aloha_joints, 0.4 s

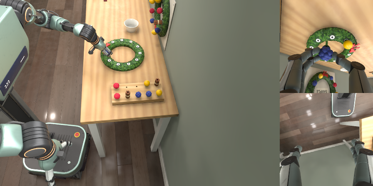R joints -14 144 126 -50 49 117, 397 -332 342, 0 0 -100, 0 100 0, 126, tips 0 -75 146, 12 74 147, -12 74 147. L joints -14 48 129 20 -94 -17, 408 428 155, 32 35 -88, -74 67 0, 28, tips 0 22 145, 12 -24 146, -12 -22 147. Torso joints 798. Base. Camera 644 -484 1048, 0 57 -82, 99 9 6
[-0.250, 0.843, 2.253, 0.352, -1.648, -0.303, 0.22, 0.000, 0.022, 0.145, 0.012, -0.024, 0.146, -0.012, -0.022, 0.147, -0.252, 2.509, 2.199, -0.865, 0.849, 2.050, 1.00, 0.000, -0.075, 0.146, 0.012, 0.074, 0.147, -0.012, 0.074, 0.147, 0.798, 0.000, 0.000, 0.000]

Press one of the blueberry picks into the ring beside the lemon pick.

[-0.383, 0.990, 2.144, 0.399, -1.382, -0.190, 0.11, 0.000, -0.005, 0.133, 0.012, 0.000, 0.137, -0.012, 0.002, 0.137, -0.252, 2.505, 2.198, -0.868, 0.851, 2.050, 1.00, 0.000, -0.075, 0.146, 0.012, 0.074, 0.147, -0.012, 0.074, 0.147, 0.798, 0.000, 0.000, 0.000]
